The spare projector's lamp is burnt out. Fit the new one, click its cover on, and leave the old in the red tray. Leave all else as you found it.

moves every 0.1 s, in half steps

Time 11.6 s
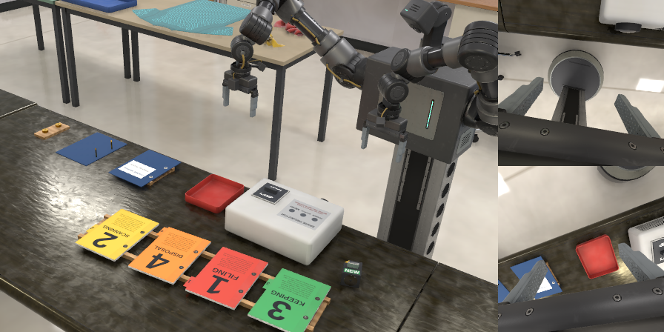C530 R498703702500600500576500435110e524616757 L609708643500600500424500565110e648606603

hold
B502500495
B509500482
R499500502 B517499464
B524499448
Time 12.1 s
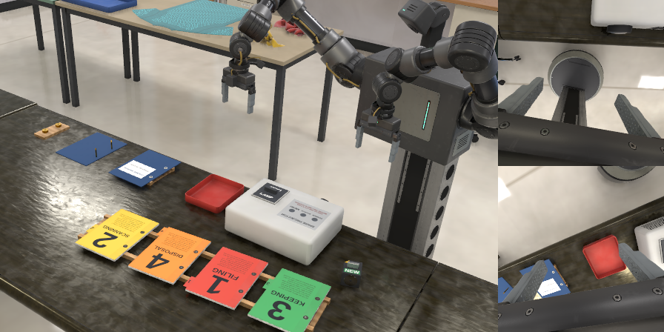C530 R495703710500600500571500429110e524616761 L601708643500600500429500571110e640606601

R495504502 B529498439
B532498435
L499500502 B530498437
B526499445
B520499458
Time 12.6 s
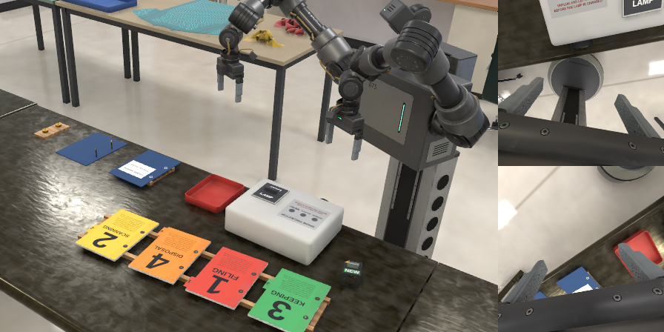C530 R488703735500600500554500416110e529616780 L577708647500600500446500584110e605606597

B513500474
R502498498 L504498498
R502498496
hold
R502498498
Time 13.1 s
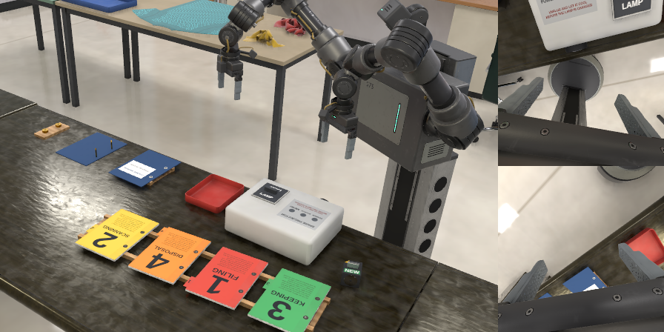C530 R488703738500600500551500414110e530616783 L574708647500600500449500586110e598606597

hold
hold
hold
hold
R500500494481498507460 L503508480500484500460
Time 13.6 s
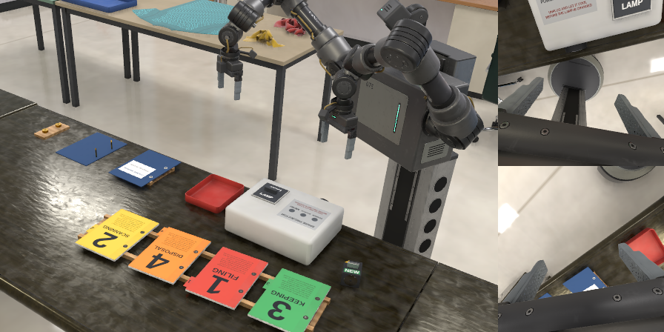C530 R488703738500600499551500414110e530616783 L574708647500600500449500586110e598606597

R497500486461494515460 L505518460500466500460
R497500480440490524460 L506528438500444500460
R500498474432486529460 L509532426500432500460
R502498468438486528460 L509530428500436500462e516522443
R502498468452486525472 L506524440500450500500e515514457
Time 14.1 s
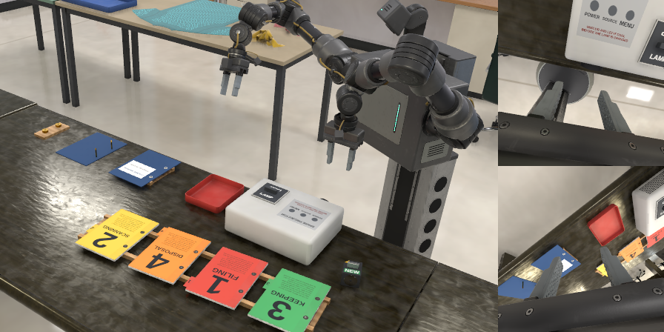C530 R488703733482586451562471427052e539645813 L576714632500600500415500552047e600611585

R502498470464488522500 L506520450500460500500
R502498472467488520500e472708502 L505520454500464500500
R504502466468486524500e476702478 L505520452498458500500
R516510447467476538500e500672476 L505528432500440500500
R525514428476468548500e511618481 L510536415500426500500
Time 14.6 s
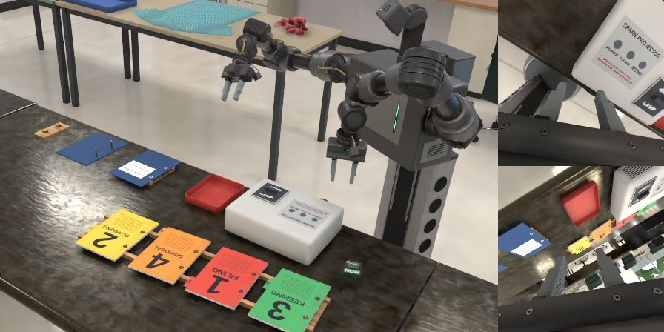C530 R490703723474562426580471448045e536692814 L577720618500600500401500513045e604616575

R532516416495466548500e501544488 L513538411500424500500
R532518416511468541500 L512536417500430500500
R527520430520472532500 L507530430500442500500
R522520447518478523500 L506524444498452500500
R519516459517484517500e454478465 L505520454498460500500
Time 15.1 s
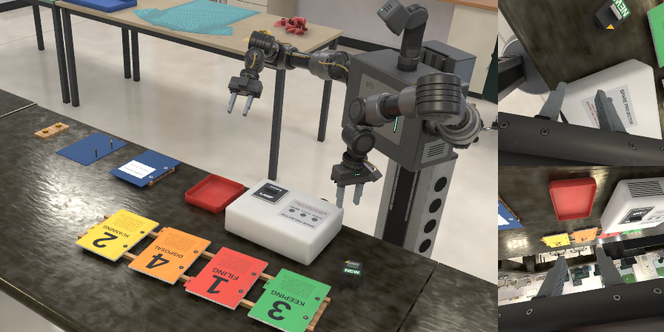C530 R496708705474562426595501468045e531690811 L579728600500600500408500461045e612624561

R519514459517484515500e444512446 L503518458498462500500
R517514457519482515500 L503518456500462500500e522528468
R522520445523478518500 L506522446500454500500e531542456
R527524434529474520500e417492396 L509528434500444500500
R529524428533470520500e419448396 L509532426500438500500e542556449
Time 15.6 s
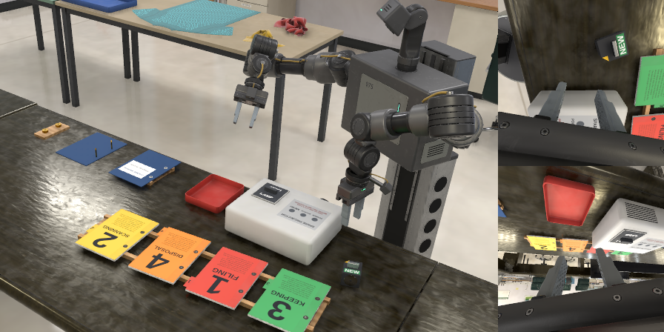C530 R501712693477570432597518485045e514693792 L580733589500600500427501432045e619632552

R531524428535468519500e427416397 L509532424500436502500e543558453
R533524428535468517500e436408387 L509532426500436500500
R534526422539464515500e443404370 L507528434498444500500
R536530416543458513500e453404346 L506524446498454500500
R541534411545456511500e468408329 L504514466498470500500
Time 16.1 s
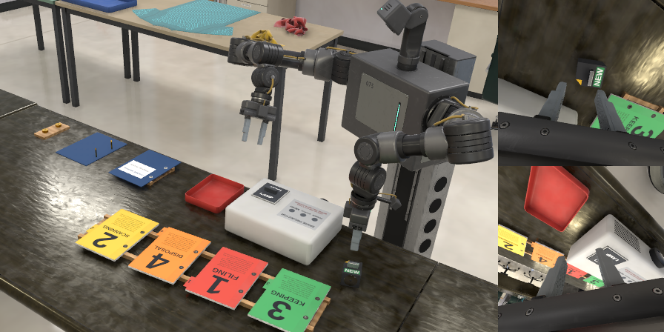C530 R509719674484586451593530523045e499671761 L582740572500600500469500405045e628642543

R543534409545454509500e487420323 L503508484
R545530409544452505500e506420328
R545530409544450501500e526418327 L500498502500500502500
R543530409542452499500e544420333
R543530407540452497500e562428334
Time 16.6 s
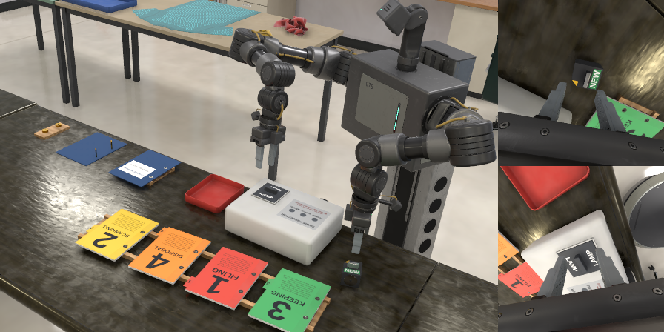C530 R521728648495599486569513571045e502651718 L583741570500600500475500403045e629643542

R536524420532460494500e566444360
R526518442523470494500e560460396 L500500500
R514508469512482497500e538478441
R507504488504492498500e516494477
Re502498498
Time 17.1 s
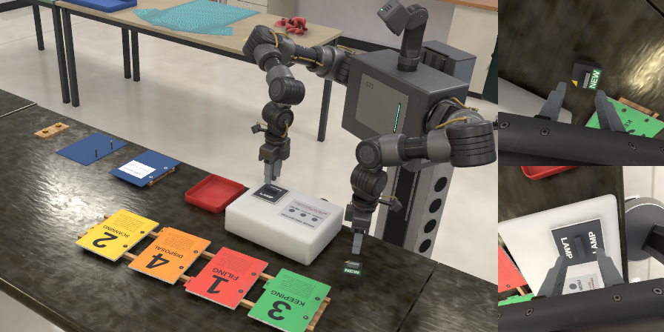C530 R526731638500600500555500584045e514642695 L583741570500600500475500403045e629643542

hold
hold
R498516500500500500483
R498530500
R498540500
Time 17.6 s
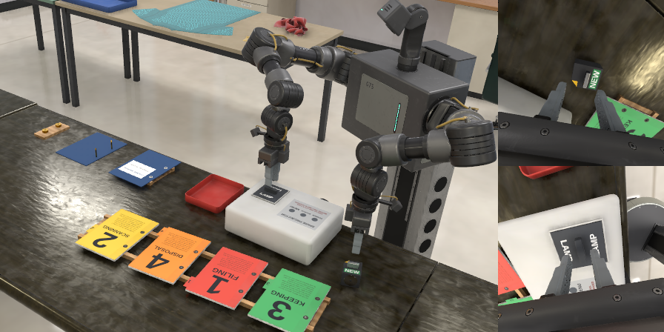C530 R526735638500600500555500584028e513644694 L583741570500600500475500403045e629643542

R498540498
R500536498
R500530500
R500518502
hold
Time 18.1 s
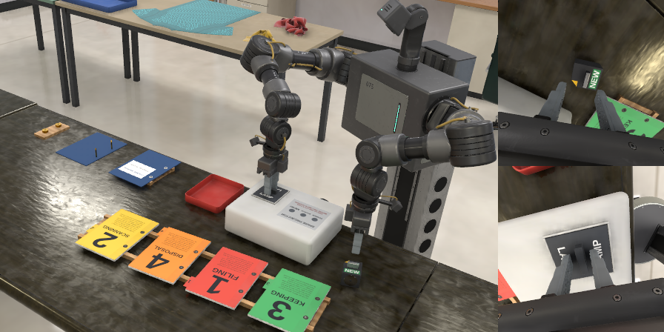C530 R525742638500600500555500584028e512650693 L583741570500600500475500403045e629643542

hold
R502500500500500500472
hold
hold
hold
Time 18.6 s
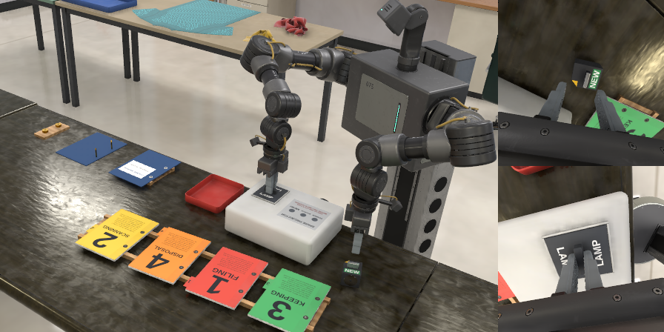C530 R526742638500600500555500584011e512650693 L583741570500600500475500403045e629643542

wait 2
R500490500
R498478498
R494462494
R489460483
R471474456
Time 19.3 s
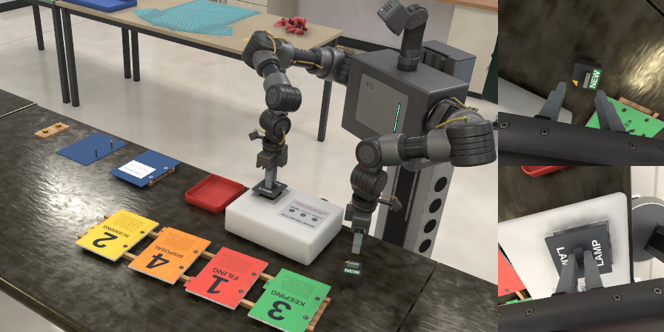C530 R524735635500600500555500584011e513646693 L583741570500600500475500403045e629643542

R453494428
R446506418
R450510420
R462516443
R476522466
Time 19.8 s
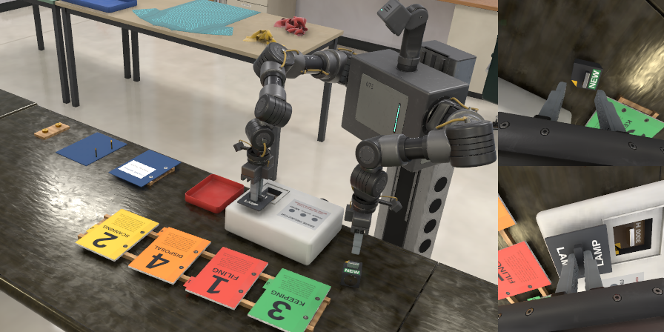C530 R513737619501600501555499584011e523651678 L583741570500600500475500403045e629643542

R489528485
R496530494
R498520498
hold
hold
R502500502500500500521
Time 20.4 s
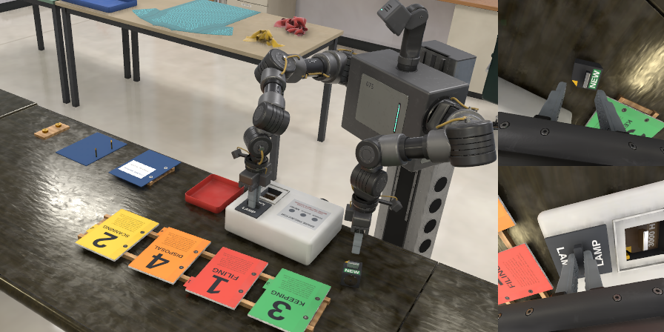C530 R512742617500600500555500584011e524655675 L583741570500600500475500403045e629643542

hold
hold
hold
R500496500
R500480500
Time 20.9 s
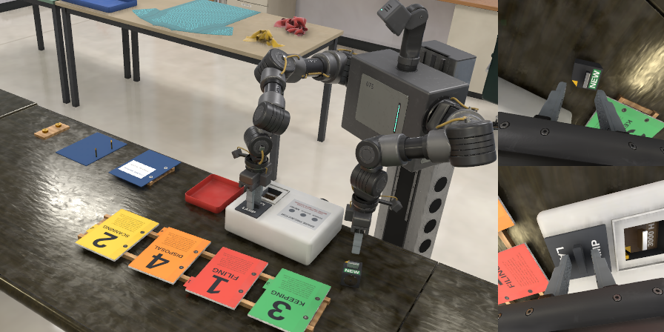C530 R512742617500600500555500584032e524655675 L583741570500600500475500403045e629643542

R502462504e503466508
R520458530
R538466559
R552484582
R554496586
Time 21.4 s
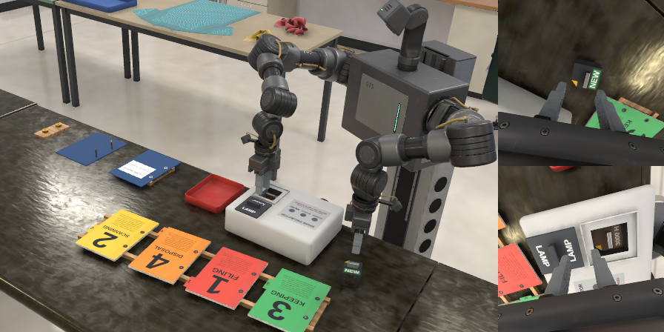C530 R520735629500600500555500584032e518646685 L583741570500600500475500403045e629643542

R547504572
R534502551
R518502527
R507500511
hold
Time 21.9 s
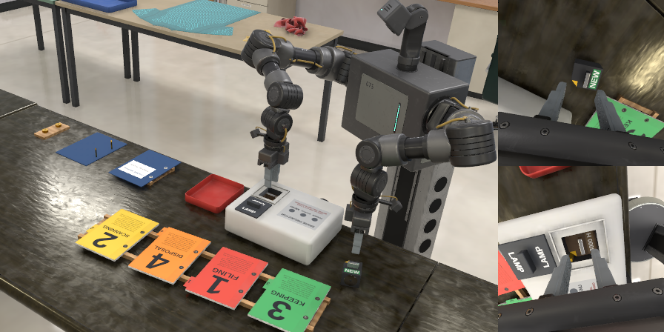C530 R525735638500600500555500584032e513646694 L583741570500600500475500403045e629643542

hold
hold
R500520500500500500490 L497510490e500520494
R500540500 L495524482500498498481e501536488
R500552500 L497542484e495546488
R500548500 L497552490
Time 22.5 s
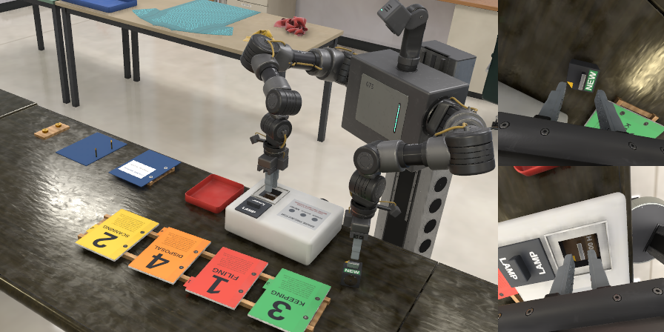C530 R526741638500600500555500584022e512650693 L582746567501600500476500403045e629649540

R500542502 L498550498
R500534502 L500542500
R502520500 L502534502
L500528500
R500500500 L500516500
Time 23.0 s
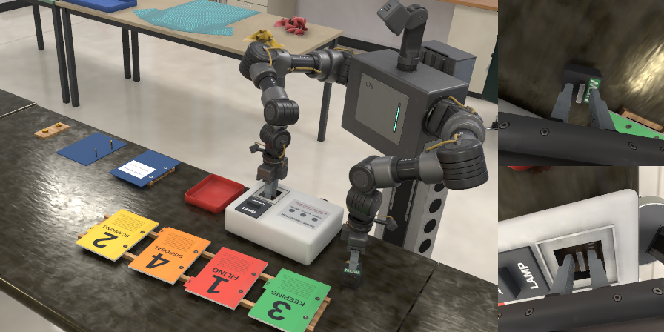C530 R526748638500600500555500584022e511655692 L582756567501600500476500403026e626656539

L500506500
hold
R500500500500500500478 L500500502500500500474
R500500500
hold
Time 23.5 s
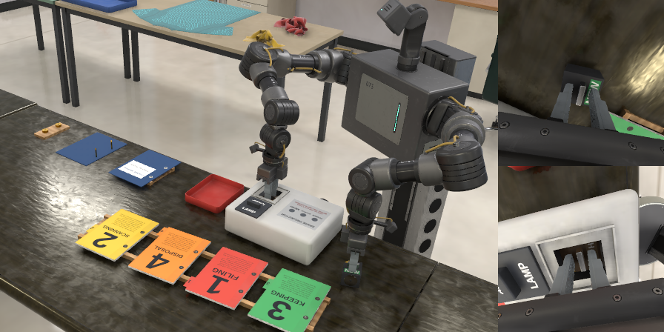C530 R526748638500600500555500584020e511655692 L582757567501600500476500403021e626657539

hold
hold
hold
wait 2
R500478500e504480502 L500478502500498500500
R500456500e505462508 L496454506500490500500
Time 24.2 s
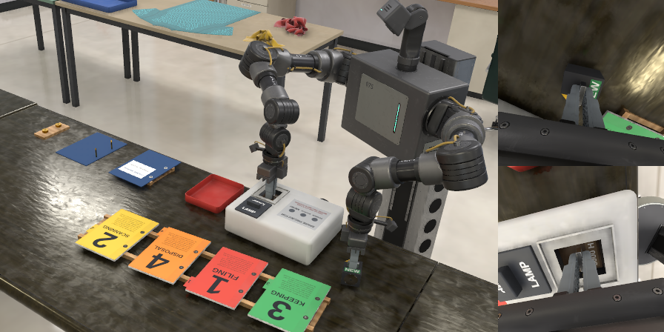C530 R525746638500600500555500584008e511654692 L582755567501600500477500403007e626656539

R502428500 L485426519500468502500
R500414502 L476410532500442500500
R496406506e519422519 L467402544500424500500e474434530
R485414511e520420526 L462406549498418498500
R458442529e503446540 L458422555498416500500
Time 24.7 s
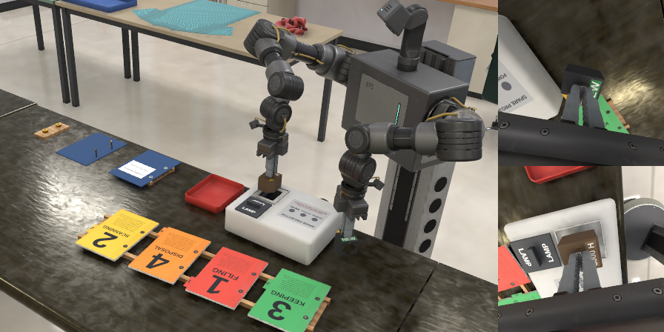C530 R524728638500600500555500584008e515638696 L575735575500600500525500403007e623642545

R428474549e482478557 L451438563500416500500
R409498560500502500500 L441462572500416500500
R405510561 L434480579500414500500
R407520561 L432494585500414500500
R413530560 L432498587502414500500e419486570
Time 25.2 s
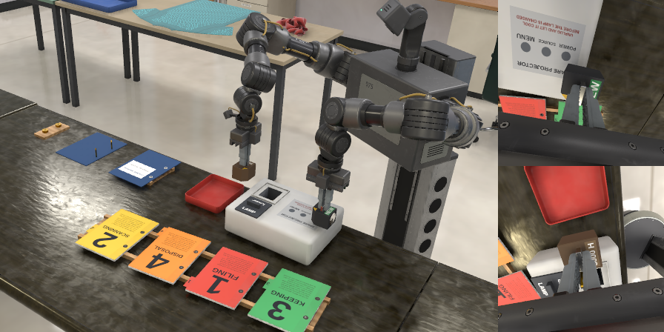C530 R502727653500600500555500583008e509637711 L559726595501600500587499451007e606637557

R422544555 L434500587500414500500e422484575
R426560551 L432498587500414500500e424494577
R428568549 L431498589500414502500e426510575
R433570545 L430500587500414502500e430516577
R449554534 L432500587500416500500e438504586
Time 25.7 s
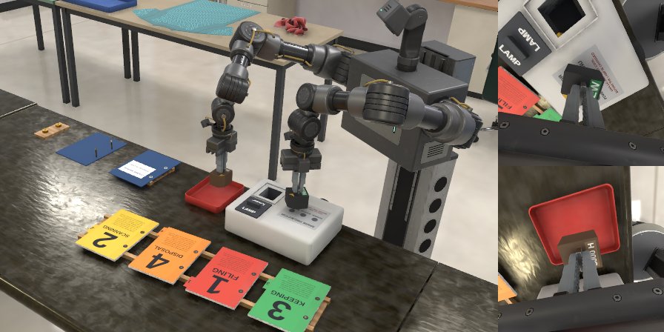C530 R484743666500600500555500583008e503647719 L542726617501600500597499522007e587637576

R464536523 L432498587500416500500e441502594
R483518513 L434498587500414502500e445510594
R496506506 L438502582500416502500e451514591
L451510565500430502500e464510576
L467514542500446502500e474514554
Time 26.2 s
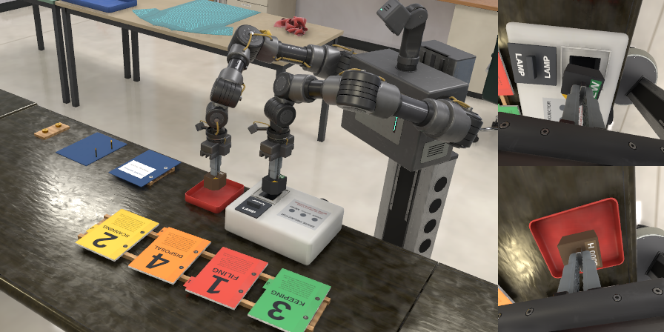C530 R480746668500600500555500583008e501650720 L527728636501600500563500578007e574639599

L484512521500468500500e488514523
hold
hold
hold
hold
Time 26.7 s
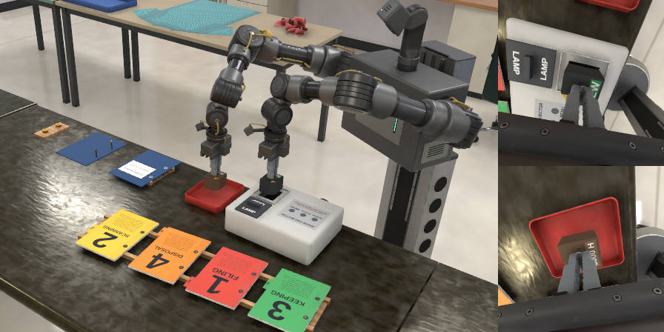C530 R480746668500600500555500583008e501651720 L526729638501600500555500584007e572641602

R500514500 L502508500
R500530500 L502516500
R500538500 L502522500500502502500
R500534500 L500520500
R502528500 L502518500
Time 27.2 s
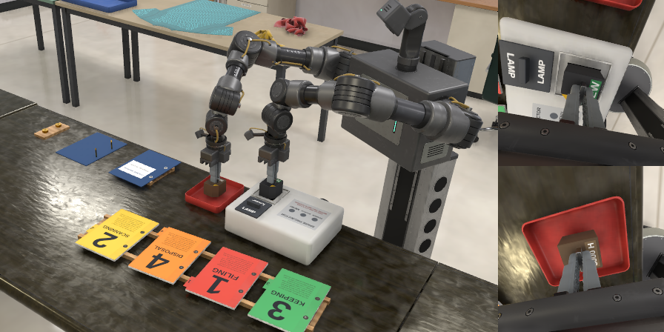C530 R480754668500600500555500583008e500655719 L526733638500600500555500583007e572643601

R502520500 L502514500
R502512500 L500508500
L500504500
hold
hold
hold
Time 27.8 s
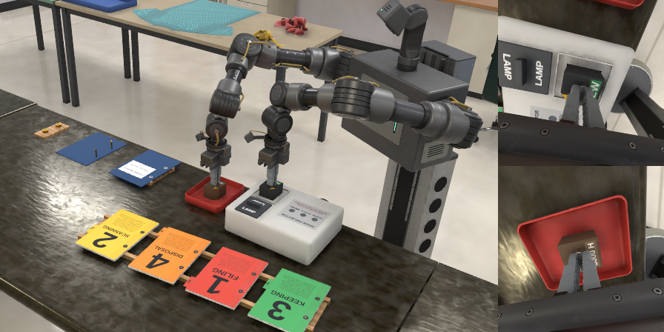C530 R480756668500600500555500583008e500657719 L526735638500600500555500583007e571645601

L500514500
L500530500
L500546500
L500548500
L502544500
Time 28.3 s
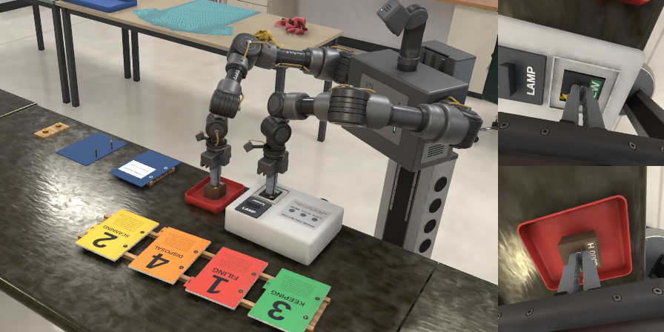C530 R481756668500600500555500583008e500657719 L526744638500600500555500583007e570650601

L502532500
L502524500
L500518500
L500512500
hold
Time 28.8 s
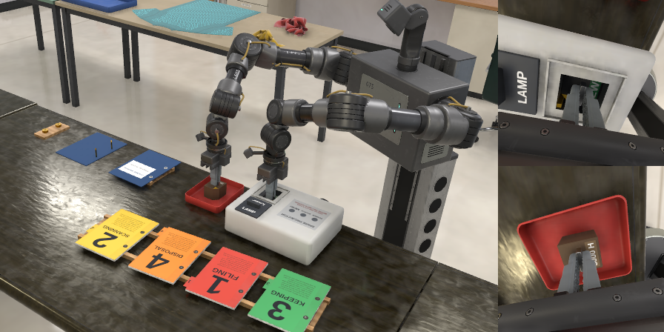C530 R481756668500600500555500583008e500657719 L526748638500600500556500583007e569655600

hold
R498500500500500500523 L500506500500500500515
hold
hold
hold
hold
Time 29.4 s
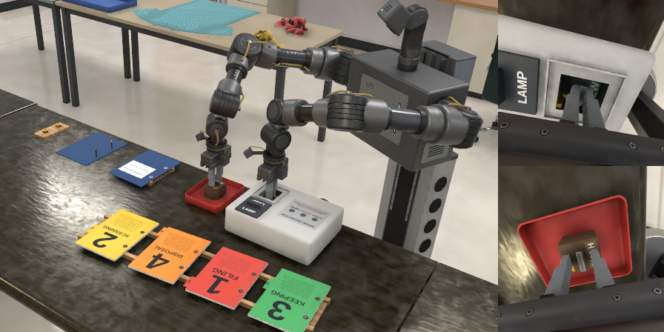C530 R481756668500600500555500583031e500657719 L526748638500600500556500583007e569655600

hold
hold
hold
R500498500 L500500498e500494504
R500484500 L500484498e504482500
R500466500 L500462498e506470502
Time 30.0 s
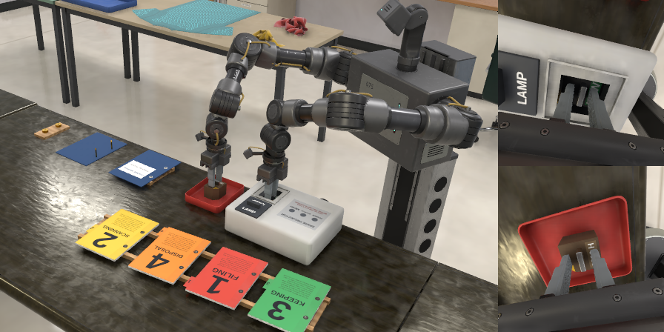C530 R480755668500600500555500583031e500657719 L526748638500600500556500583022e569654601

R502442500 L500432498e512454501
R502424500 L497416492500500500518e516444501
R502412500 L479434464
R500414500 L456466437
R500436500 L446492418500498498500
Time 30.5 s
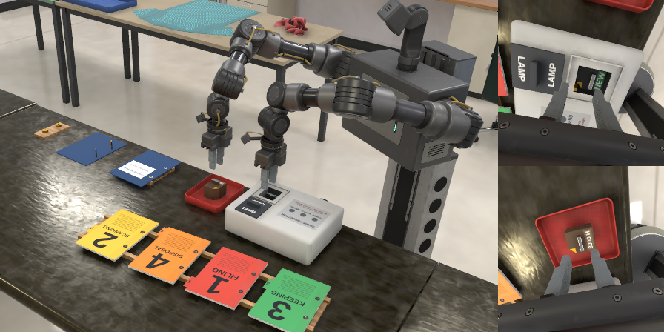C530 R481737668499600500555501583031e503645722 L522733632500600500556500583040e572644600

R498456498 L444498416
R500478500 L457500435
L469500456
L486500477
R500500500
